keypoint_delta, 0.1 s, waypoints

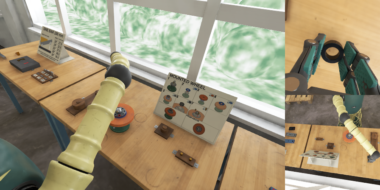R -161 709 1039, 0 100 0, 55 0 83, 37. Base. Camera 760, 3 61 79, 100 -5 0

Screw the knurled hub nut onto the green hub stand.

R507481476523501528478501470 B500500500
